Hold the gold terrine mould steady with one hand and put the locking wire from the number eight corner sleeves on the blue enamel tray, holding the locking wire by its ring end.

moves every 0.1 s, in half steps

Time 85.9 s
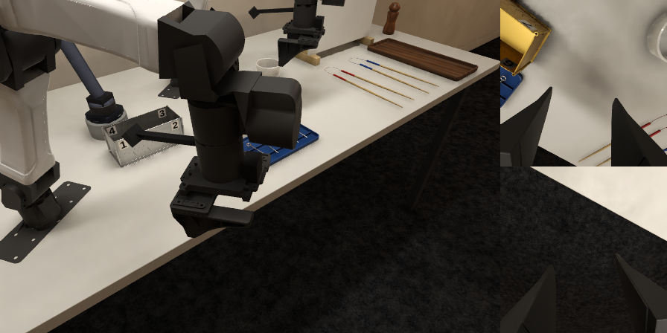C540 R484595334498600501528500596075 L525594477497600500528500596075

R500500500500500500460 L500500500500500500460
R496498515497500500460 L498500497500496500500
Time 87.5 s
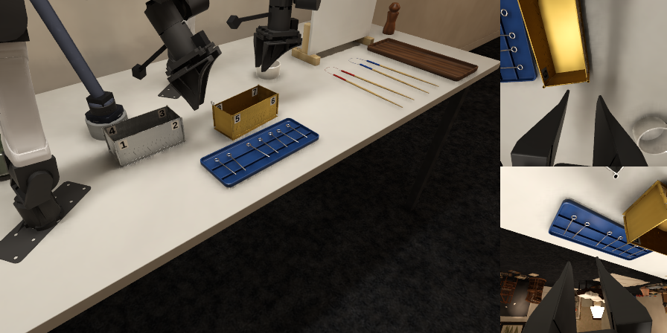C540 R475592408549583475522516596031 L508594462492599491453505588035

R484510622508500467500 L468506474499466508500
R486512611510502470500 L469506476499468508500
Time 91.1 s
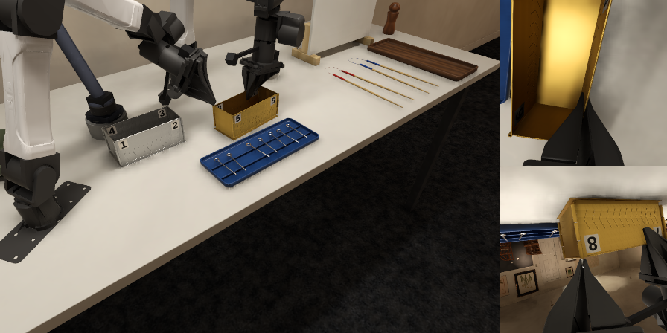C540 R482604432585547475528501596002 L500612455487599489427497568001

hold
hold
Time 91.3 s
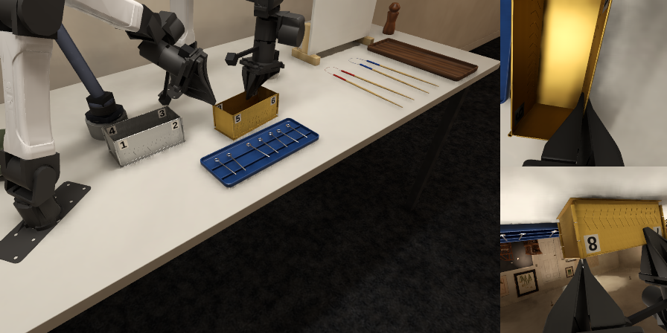C540 R482604432585547475528501596002 L500612455487599489427497568001

R500500497
R500490497
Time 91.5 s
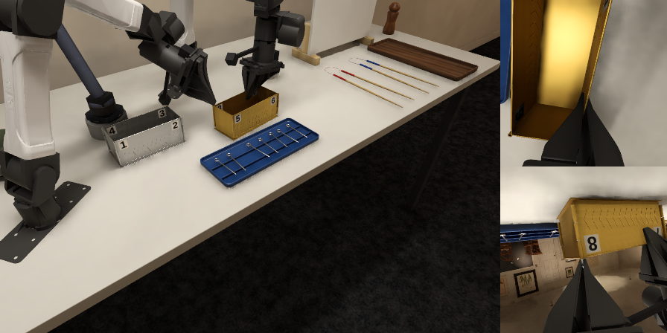C540 R482604432585547475528501596002 L500612455487599489427497568001

R499478498
R499468498
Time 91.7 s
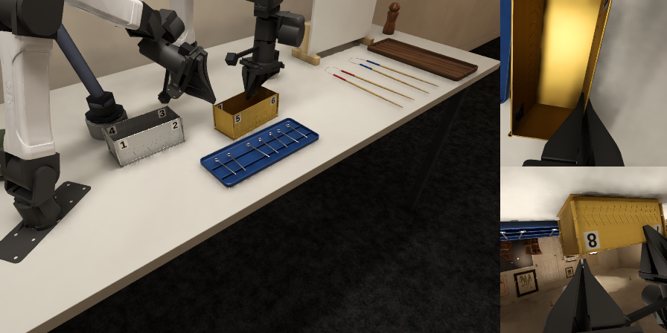C540 R482602432584547475528501596002 L500612455487599489427497568001

R499456496
R499450496
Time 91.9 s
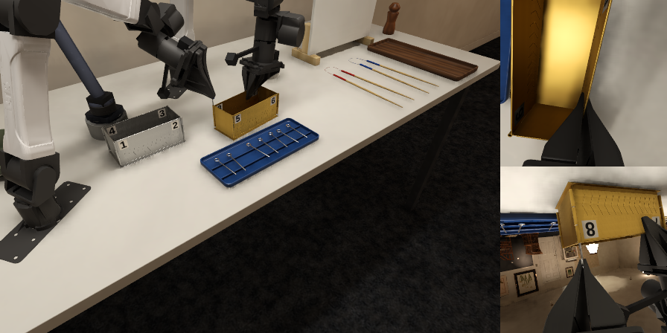C540 R482598431584547475528501596002 L500612455487599489427497568001

R500444497
R499444498
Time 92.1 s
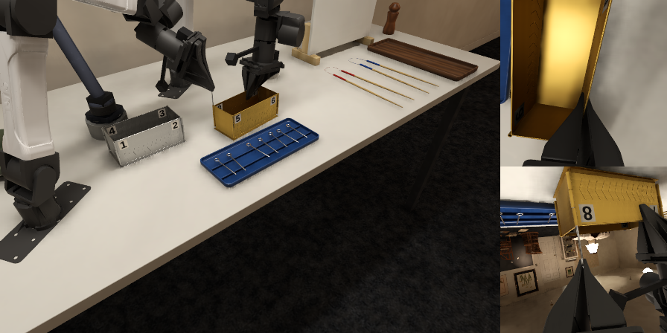C540 R482595431584548475528501596002 L500612455487599489427497568001

R500444497
R499450498
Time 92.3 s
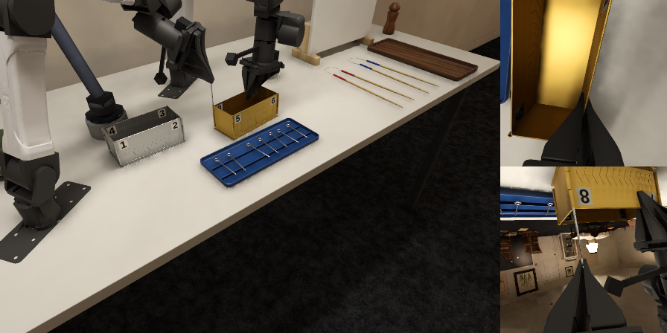C540 R482588431584548475528501596002 L500612455487599489427497568001

R499456498
R499464496
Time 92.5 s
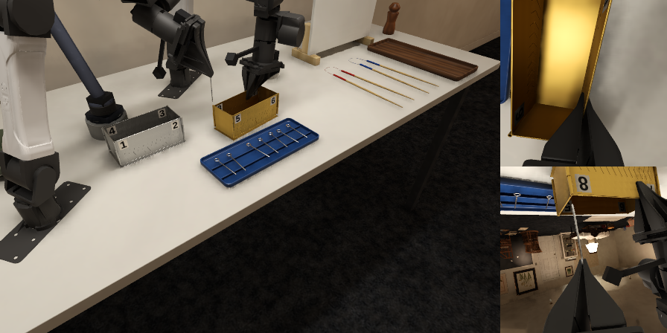C540 R482585431584548475528502596002 L500612455487599489427497568001

R499476498
hold
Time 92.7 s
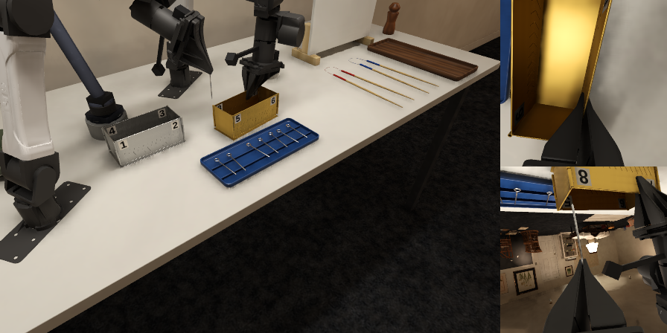C540 R482583431584548474528502596002 L500612455487599489427497568001

hold
hold
R500494480506502508500 L496508501501500502534
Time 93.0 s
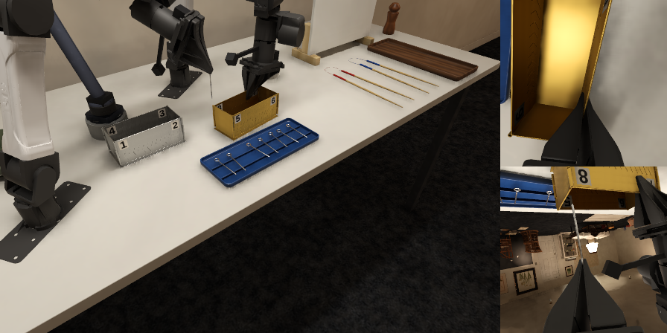C540 R482583431584548474528502596002 L500612455487599489427497568001

R499494458509506516500
R501498434514510525500 L497508502
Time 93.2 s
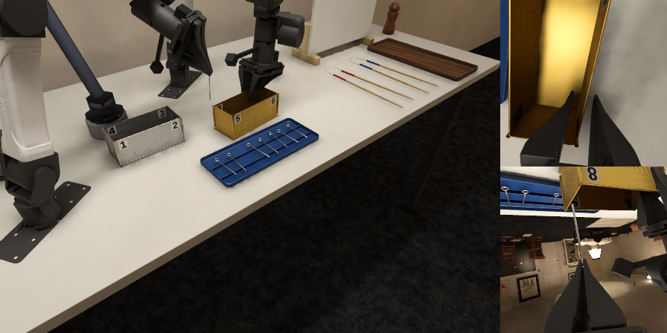C540 R482583427581553474530500595002 L499613455487599490427497568025

R503506428514514529500 L500504500
R509514426517518532500 L500492500498502497500
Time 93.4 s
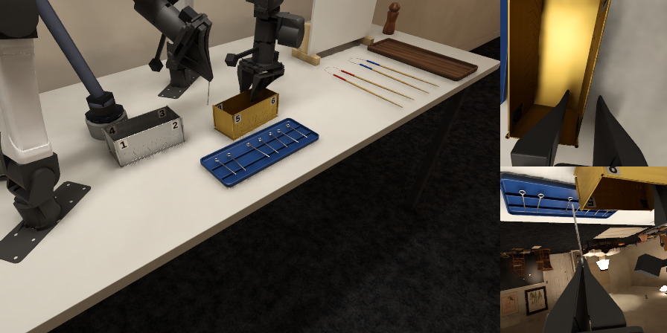C540 R483584418572564473536499593002 L499613456486599490427497568035

R512518433517520532500 L503476500494500489500
R517522440517522532500 L504458499491500482500
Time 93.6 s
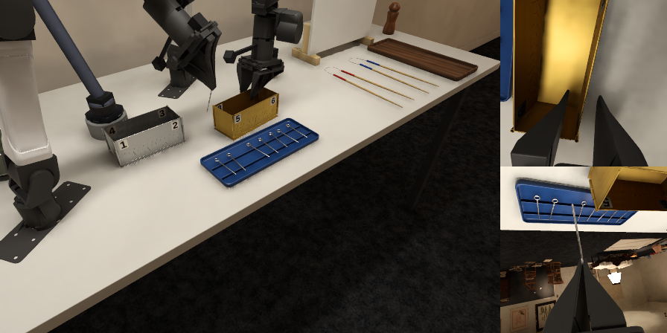C540 R484586413564571472541498591002 L500611456489599488427500568035

R522522446516524531500 L506448501489498478500
R532522453517524530500 L502442506489498478500
